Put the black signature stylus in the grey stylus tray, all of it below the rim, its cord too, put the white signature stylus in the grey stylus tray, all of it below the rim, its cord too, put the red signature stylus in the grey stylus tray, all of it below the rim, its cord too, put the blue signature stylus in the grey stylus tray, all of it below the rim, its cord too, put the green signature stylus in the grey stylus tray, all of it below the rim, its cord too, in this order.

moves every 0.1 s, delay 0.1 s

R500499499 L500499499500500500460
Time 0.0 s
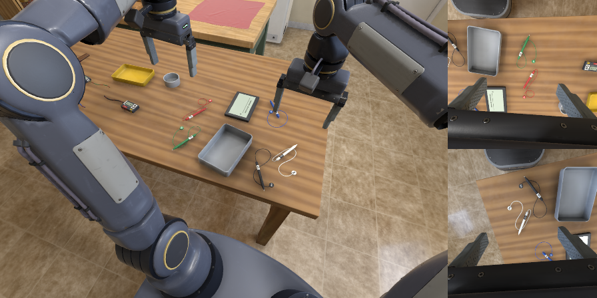C554 R546594341500600500410500545110e573541267 L467583374500600500411500545110e445536300

R503499497 L503501497500499500460
R507500493 L506504494500498500460
R516500487 L513509489500497500500
R524499481 L522516484500495500500
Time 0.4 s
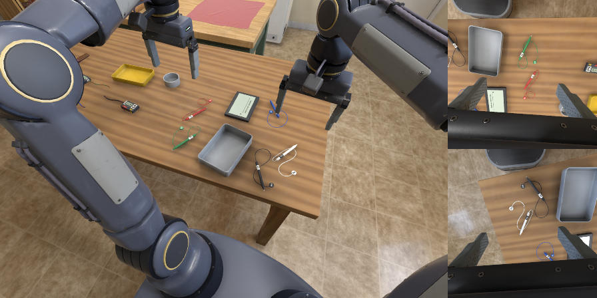C554 R550594338500600500411500545110e575539264 L470586372500600500409500542096e445536298

R533499475 L530523478500492500460
R542499468 L538529473501490500460
R548499464 L542532470501489500461
R550499462 L543535468500488500500
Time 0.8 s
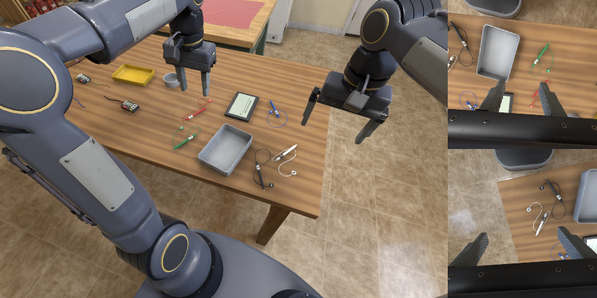C554 R567594326500600500410500545110e582536249 L486598361499600500404499529038e444535295

R549499463 L544536468500488499500
R548499464 L544535469500488499500
R542499468 L543534469500488500500
R534500474 L543535469500488500500
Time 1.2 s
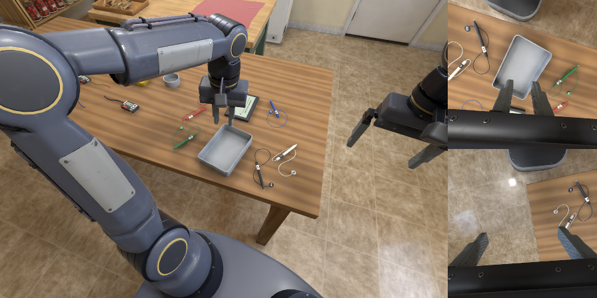C554 R584594307500600500411499545110e580534229 L501614345499600500401499512028e444535296

R524500481 L542534470500488499500
R515499488 L541533471500489499500
R508499493 L537530473500490499500
L532525477500491499500
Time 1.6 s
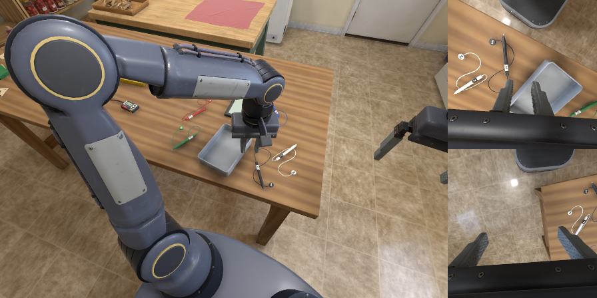C554 R591594302500600500411500545110e580534224 L519629333499600500400499495028e455536303

L522518484500493499500
L513511490500496499500
L507505494
L502501498
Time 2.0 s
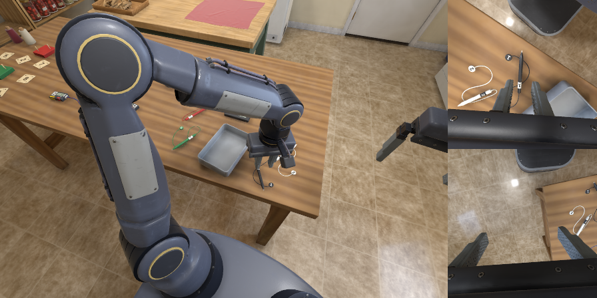C554 R591594301500600500411500545110e580534224 L526635327500600500401500488028e462537306

hold
hold
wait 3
R499499498 L499499499
hold
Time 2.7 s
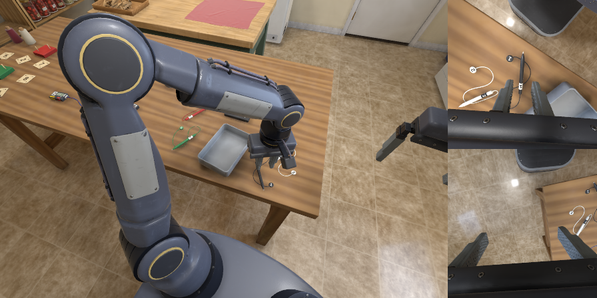C554 R591594301500600500411500545110e580534224 L526635328500600500401500488028e462537306

R499499499 L499499499
hold
hold
L499509502500499500500
L499520506
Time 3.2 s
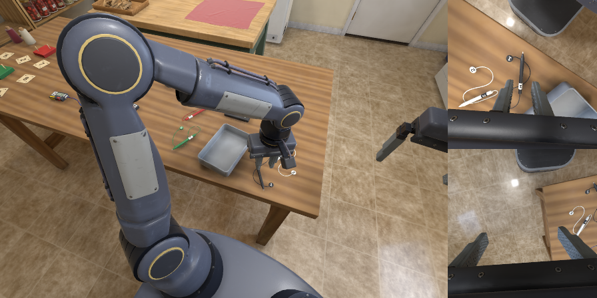C554 R591594301500600500411500545110e580534224 L526635328500600500401500488028e462537306

L499530510500499500500
L498535512500499500500
L498533510
R499499499 L499527505
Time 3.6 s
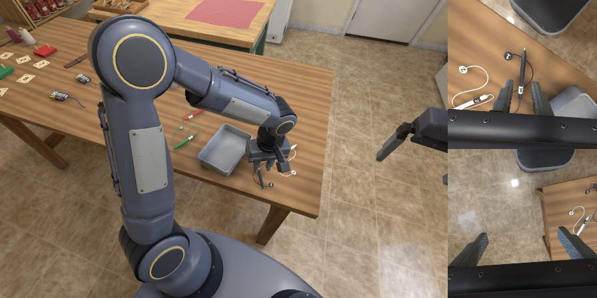C554 R591594301500600500411500545110e580534224 L525649332500600500401499486028e469541313

L499517501
L499509499
hold
hold
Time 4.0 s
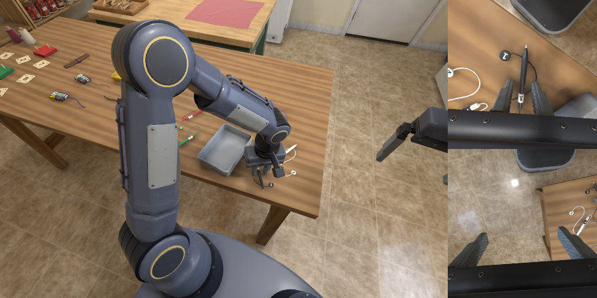C554 R591594301500600500411500545110e580534224 L525655333500600500401500486028e472542315

hold
L499500500500500500472
hold
hold
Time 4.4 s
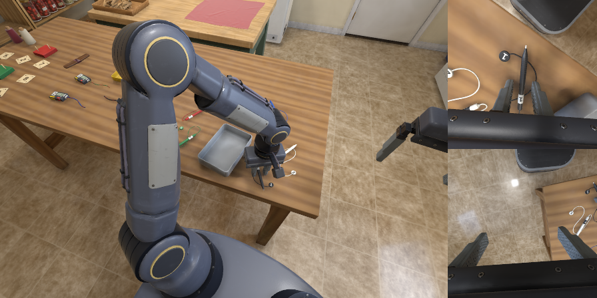C554 R591594301500600500411500545110e580534224 L525656333500600500401500486028e472542315

L500499499
hold
hold
hold
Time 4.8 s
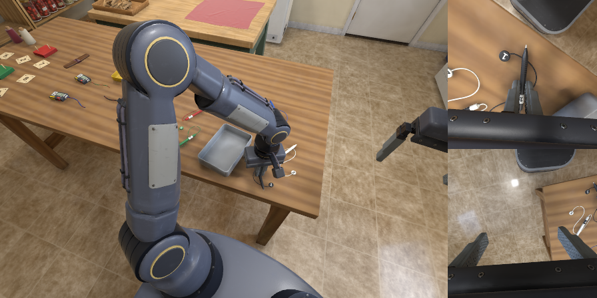C554 R591594301500600500411500545110e580534224 L525655333500600500401500486007e472542315

hold
L499492499
L500483498
L501470494500501500500
L502459490500502500500
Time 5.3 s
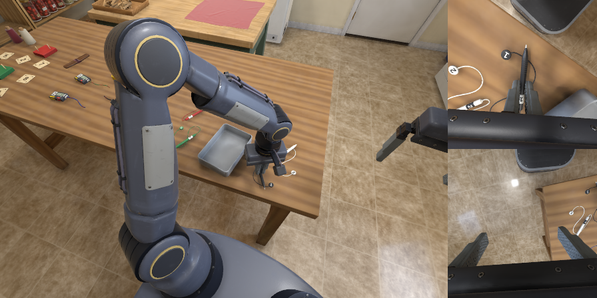C554 R591594301500600500411500545110e580534224 L526648332500600500401500487007e468540312

L502451485500503500500
L503449481500505500500
L503448479500507500500
L503449479500507500500
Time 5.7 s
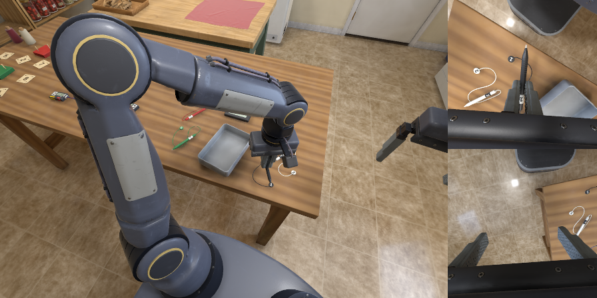C554 R591594301500600500411500545110e580534224 L527626325500600501400500494007e459535302

L502449478499508501500
L502450478499509501500
L502449480500509500500
L501449481500509500500
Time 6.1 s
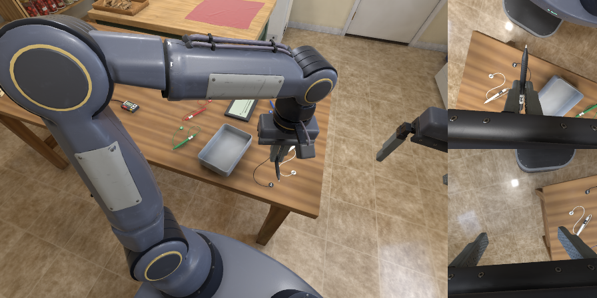C554 R591594301500600500411500545110e580534224 L528604315500600500400500507007e453533296

L499449485500509500500
L498449490500509500500
L493451500500508501500
L487453509500509501500
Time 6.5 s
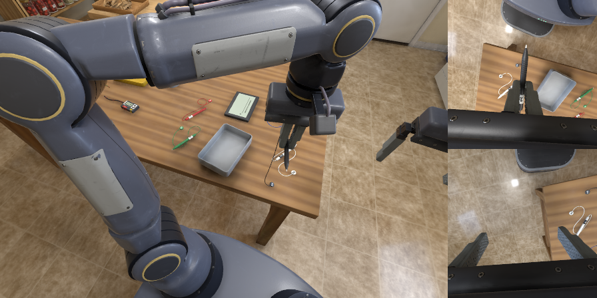C554 R591594301500600500411500545110e580534224 L527581312500600500402500520007e451533294

L480461519500509500500
L475470526500508500500
L470481533500508500500
L466490538500509501500
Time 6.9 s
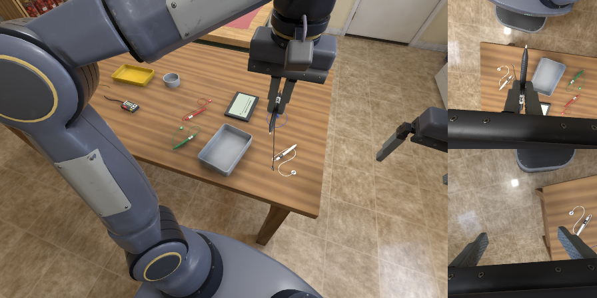C554 R591594301500600500411500545110e580534224 L517568322501600500406501533007e448533293

L463495541500509501500
L465499540501508500500
L467500537501508500500
L471500531501508500500
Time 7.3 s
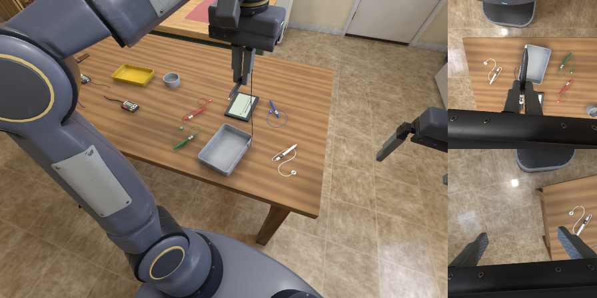C554 R591594301500600500411500545110e580534224 L502567340501600500411501546007e444534293

L477500526501506501500
L481499522500504501500
L487499515500503500500
L490500511
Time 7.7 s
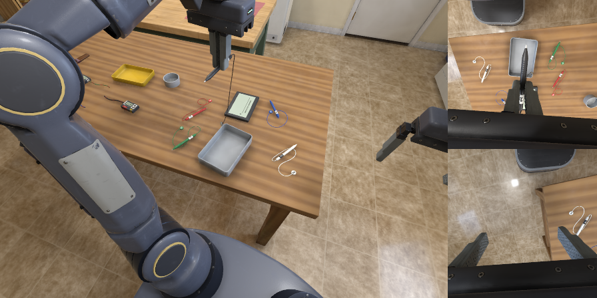C554 R591594301500600500411500545110e580534224 L493567350500600500415500552007e445534295

L494500505
L498499501
L499499500
hold
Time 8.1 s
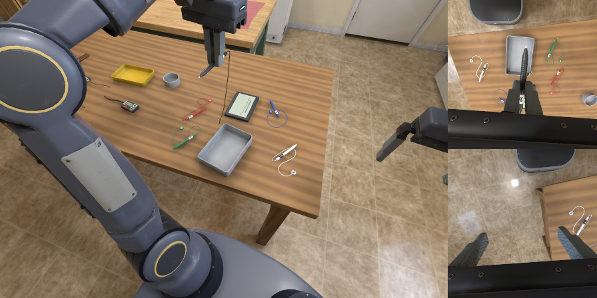C554 R591594301500600500411500545110e580534224 L492567352500600500415500552007e444534295

hold
L500499499500501500500
hold
hold
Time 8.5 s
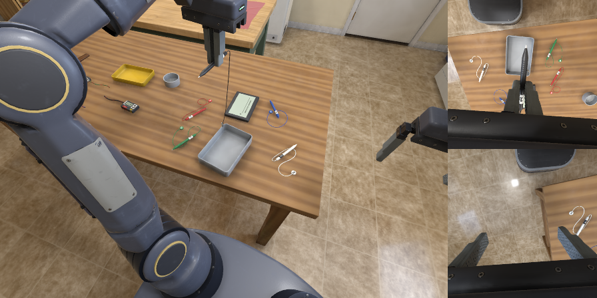C554 R591594301500600500411500545110e580534224 L492567352500600500415500553007e445535295

hold
hold
L500500498
hold
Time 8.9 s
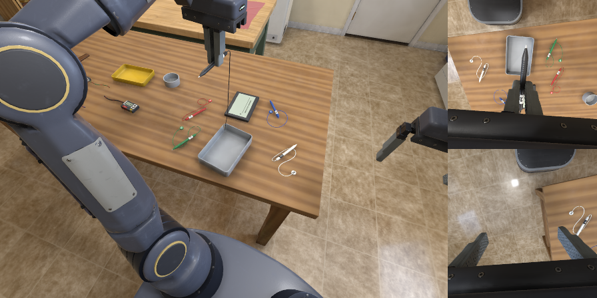C554 R591594301500600500411500545110e580534224 L492567352500600500415500553007e445534295

hold
hold
hold
hold
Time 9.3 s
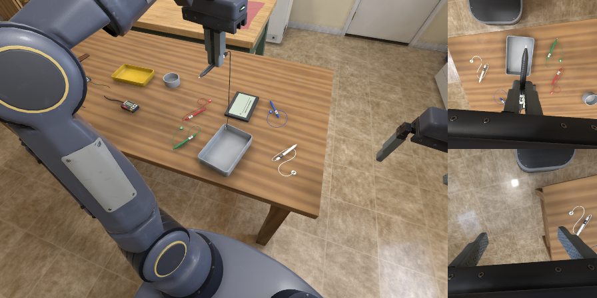C554 R591594301500600500411500545110e580534224 L492567352500600500415500553007e445534295

hold
hold
hold
hold
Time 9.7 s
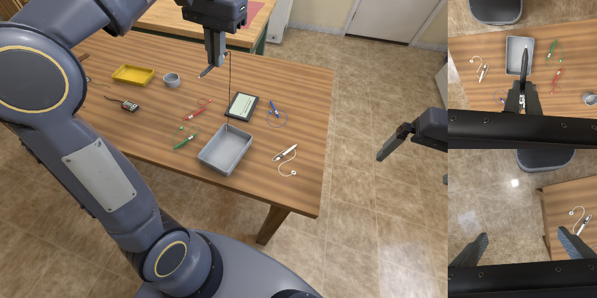C554 R591594301500600500411500545110e580534224 L492567352500600500415500553007e445534295

hold
hold
hold
hold
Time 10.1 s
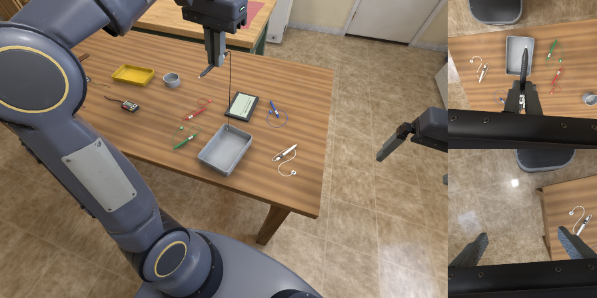C554 R591594301500600500411500545110e580534224 L492567352500600500415500553007e445534295

hold
hold
hold
hold
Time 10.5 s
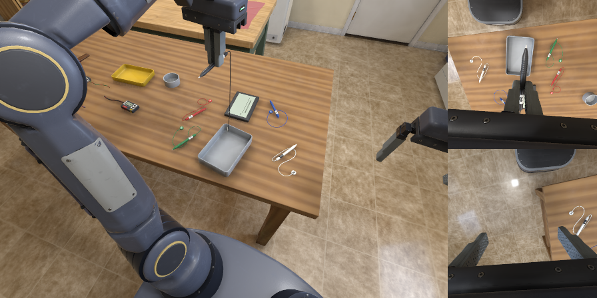C554 R591594301500600500411500545110e580534224 L492567352500600500415500553007e445534295

hold
hold
hold
hold
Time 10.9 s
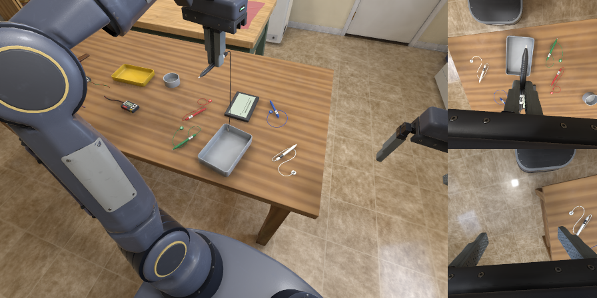C554 R591594301500600500411500545110e580534224 L492567352500600500415500553007e445534295

hold
hold
hold
hold
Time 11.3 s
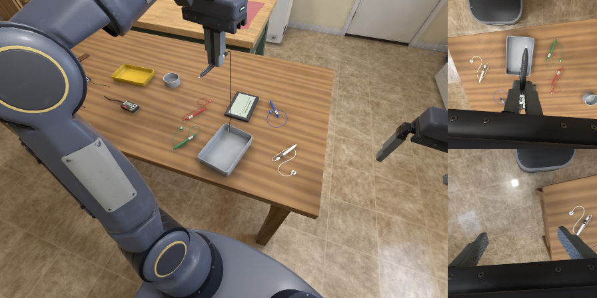C554 R591594301500600500411500545110e580534224 L492567352500600500415500553007e445534295

hold
L499507498
L499517498
L498526497
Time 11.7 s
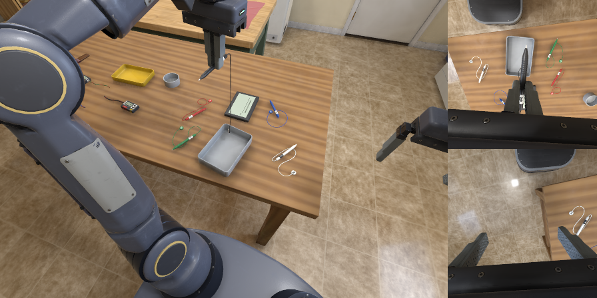C554 R591594301500600500411500545110e580534224 L492571352500600500415500553007e443534294

L495533494
L486533485
L478531476
L476528471
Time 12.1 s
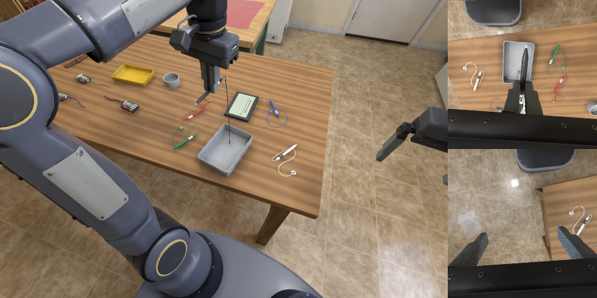C554 R591594301500600500411500545110e580534224 L486585345500600500415500553007e436534285

L478527470
L479528470
L481530472
L489536480
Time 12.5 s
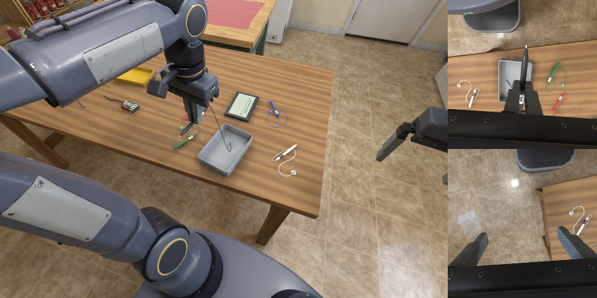C554 R591594301500600500411500545110e580534224 L477598333500600500415500553007e428536272

L498541490
L507543496
L514543500
L521539507
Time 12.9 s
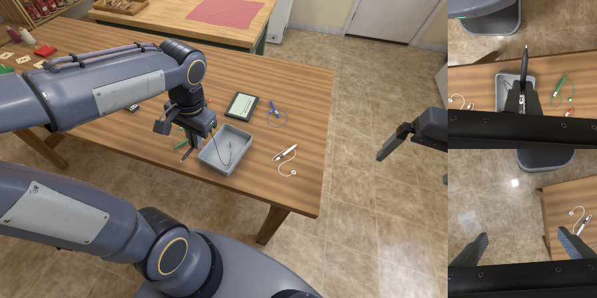C554 R591594301500600500411500545110e580534224 L480617331500600500415500553007e430535275

L525534515
L524530523
L520527530
L514525535
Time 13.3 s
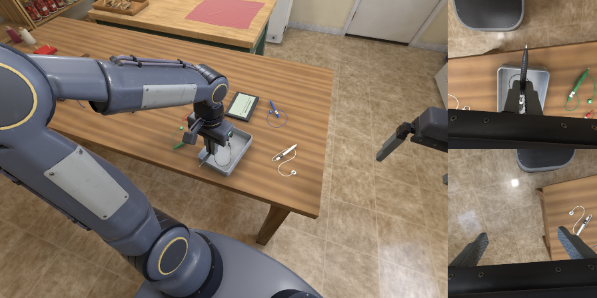C554 R591594301500600500411500545110e580534224 L490632341500600499415500553007e441535293

L509523537
L505522535
L502522531e513512532
L499523523
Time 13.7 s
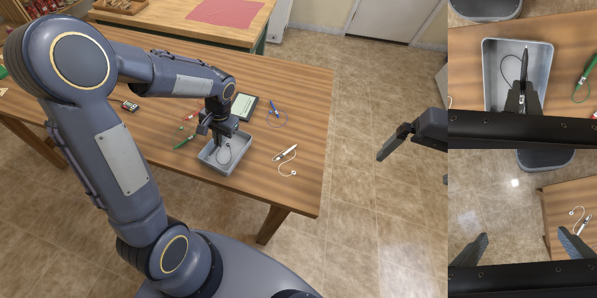C554 R591594301500600500411500545110e580534224 L493642356500600499415500553007e449539309

L497522513
L497520506
L498517501
L499512499
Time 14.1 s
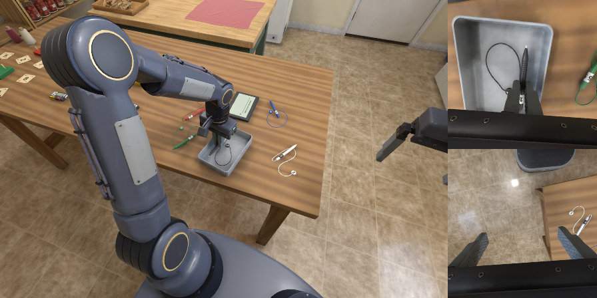C554 R591594301500600500411500545110e580534224 L492652359500600500415500553007e452542315

L499506499
L499503499
hold
hold
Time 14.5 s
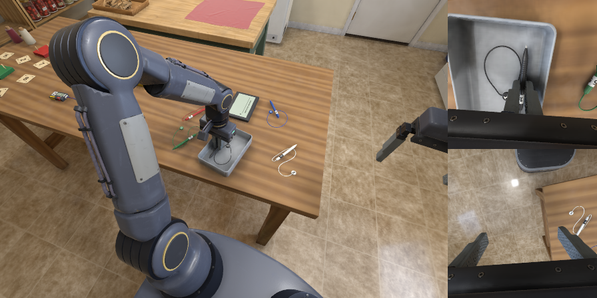C554 R591594301500600500411500545110e580534224 L492654359500600500415500553007e452543316

hold
hold
L500499499500500500510
hold
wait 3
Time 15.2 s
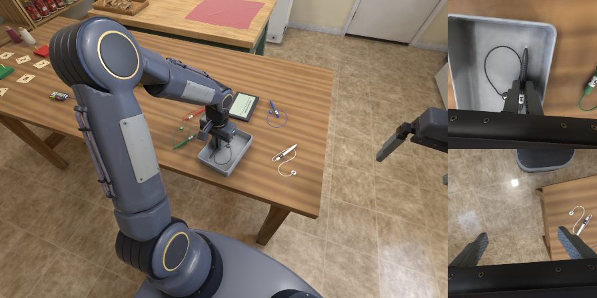C554 R591594301500600500411500545110e580534224 L492654359500600500415500553017e452543316

hold
hold
hold
hold
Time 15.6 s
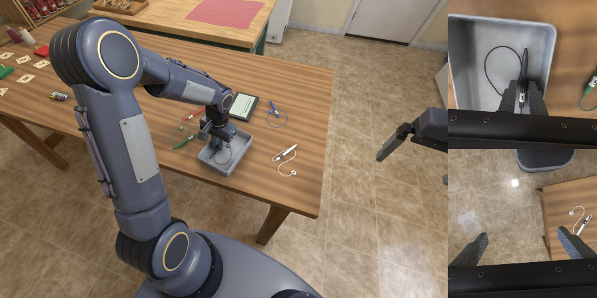C554 R591594301500600500411500545110e580534224 L492654359500600500415500553017e452543316

L499493499
L500484499
L502472499
L506464498500501500500
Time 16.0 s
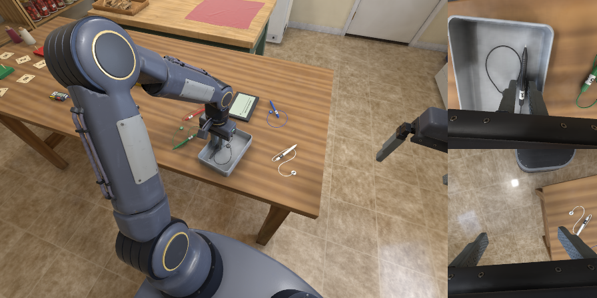C554 R591594301500600500411500545110e580534224 L492649359500600500415500553017e451541312

L516464497500503500500
L526471495500504500500
L539482493500506500500
L548493491500508500500
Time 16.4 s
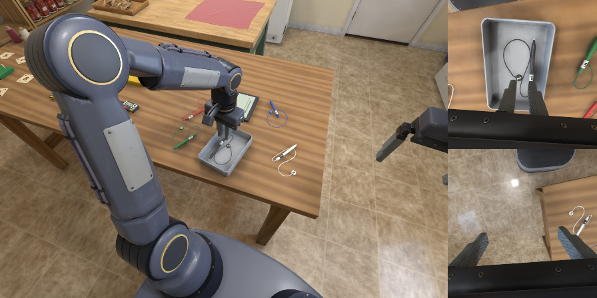C554 R591594301500600500411500545110e580534224 L501635358500600500418500557017e453539310

L555499490500509500500
L557500490500509500500
L558499490500509500500
L556499490500509500500
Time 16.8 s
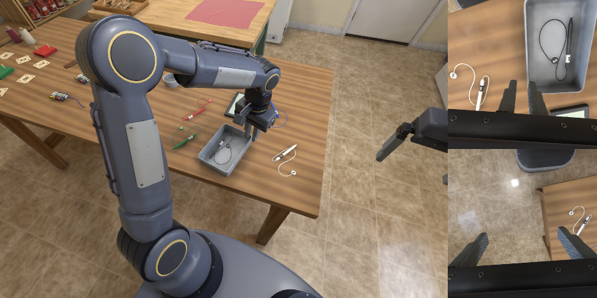C554 R591594301500600500411500545110e580534224 L525635354500600500426500568017e467543317

L546500491500508500500
L536500493501506499500
L526499496501504499500
L515499497500503499500
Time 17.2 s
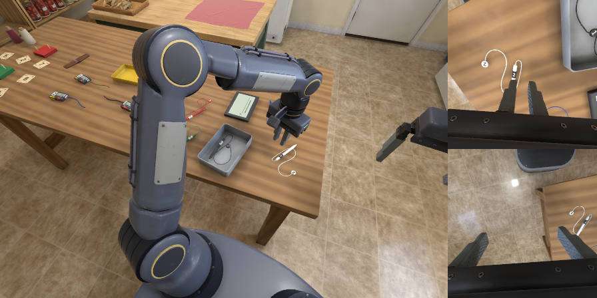C554 R591594301500600500411500545110e580534224 L544635350500600500434500575017e479547320

L506500498
hold
hold
hold
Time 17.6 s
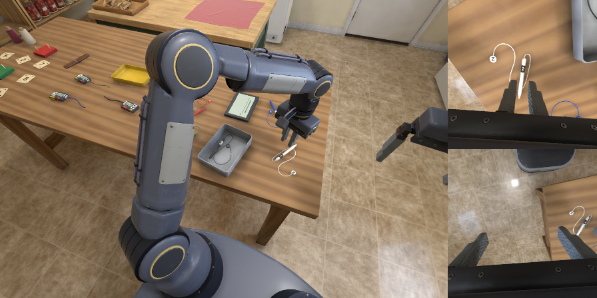C554 R591594301500600500411500545110e580534224 L547635350500600500435500576017e480547320

hold
L499499500
hold
L498499500
hold
L499499500
hold
L500501500500500500506
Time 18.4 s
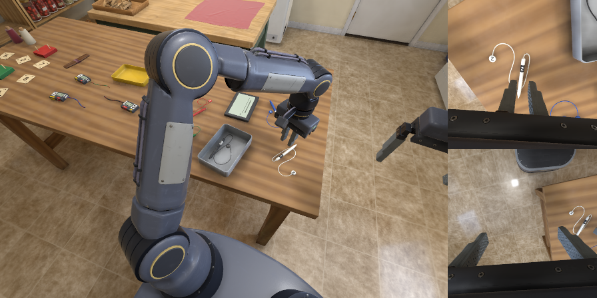C554 R591594301500600500411500545110e580534224 L547635350500600500435500576017e480547320

L502509501
L504519503500501500500
L506529505500502500500
L508536507500503500500
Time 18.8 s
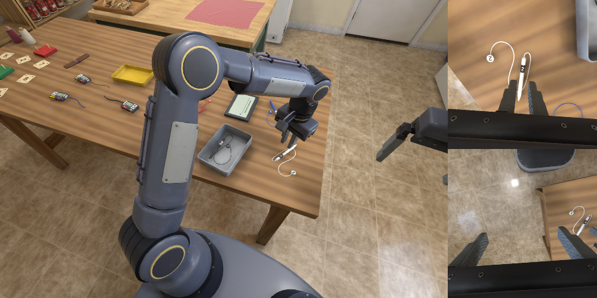C554 R591594301500600500411500545110e580534224 L549643352500600500437500577023e484551323

L506533506
L503526503501501500500
L501516500
L500508499
